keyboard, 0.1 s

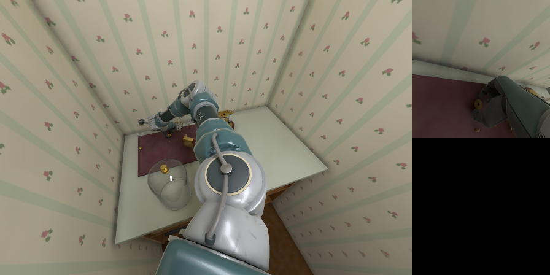R -244 670 610, 0 100 -1, 22 1 98, 16, tips 15 25 124, 16 69 125, 7 43 74, -10 40 66, -21 39 59. Base. Head -73 49. Camera 698, 0 75 66, 100 0 0

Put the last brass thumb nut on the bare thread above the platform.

> z4 middle 1 0 0 ring 1 0 1
